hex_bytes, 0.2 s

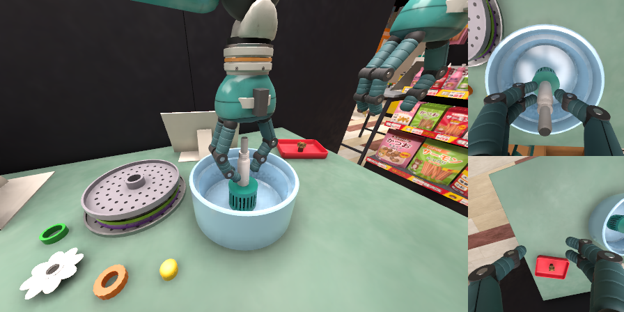R 268 56 276, 0 100 0, -98 0 -19, 62, tips 0 -40 146, 12 39 147, -12 39 147. L 18 156 229, 1 100 0, 91 -1 42, 26, tips 0 22 145, 12 -21 147, -12 -21 146. Base. Head -11 30. Camera 251, 0 50 87, 100 0 0

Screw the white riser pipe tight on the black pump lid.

80080080080080080080680080080080080080080080080080E8068008067FD2A3CAA800800800800800800800800800800800800800800
